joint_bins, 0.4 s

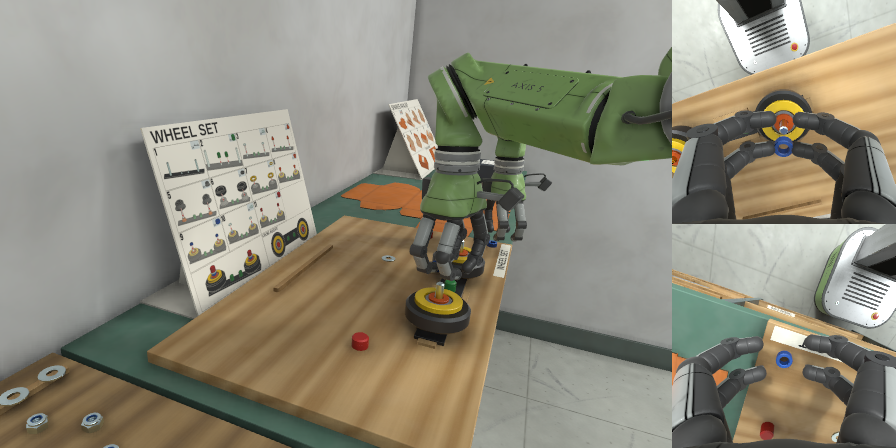R joints 47 -34 50 73 32 -110 -121, 263 -416 41, -6 -2 -100, -33 94 0, 40, tips 18 -28 131, 18 29 131, -18 28 131, -18 -28 131. L joints -39 -39 73 60 43 -121 -30, 317 -3 112, -6 3 -100, 35 94 0, 16, tips 18 16 130, 18 -16 131, -18 -16 131, -18 16 131. Torso joints 821. Base. Camera 246 611 387, 36 -87 -33, -92 -39 4

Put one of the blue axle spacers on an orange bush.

128 128 128 128 128 128 128 82 128 128 128 128 128 128 128 128 128 128 128 128 127 128 121 129 123 137 124 32 128 128 128 128 128 128 128 129 128 128 128 128 128 128 128 128
